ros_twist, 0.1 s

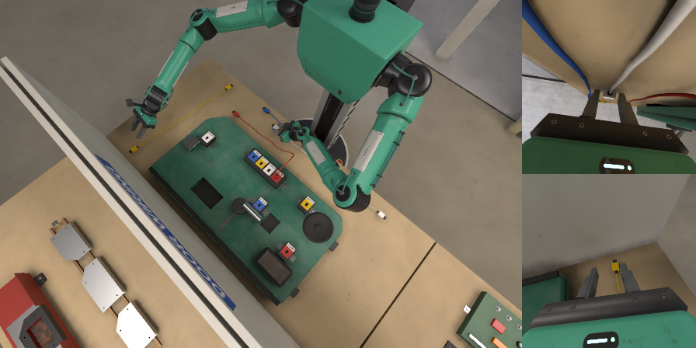R 799 -514 122, 80 -8 -59, -10 -100 1, 42. L 274 -108 16, 2 -81 -58, 100 2 1, 34. Base. Camera 788 293 1145, -23 -24 -94, -71 71 0

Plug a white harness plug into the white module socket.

right_twist: {linear: {x: 0.000, y: 0.000, z: 0.000}, angular: {x: 0.00, y: 0.00, z: 0.00}}
right_gripper: {position: 0.042}
left_twist: {linear: {x: 0.000, y: 0.000, z: 0.000}, angular: {x: 0.01, y: 0.03, z: 0.00}}
left_gripper: {position: 0.000}
cmd_vel: {linear: {x: 0.000, y: 0.000}, angular: {z: 0.00}}
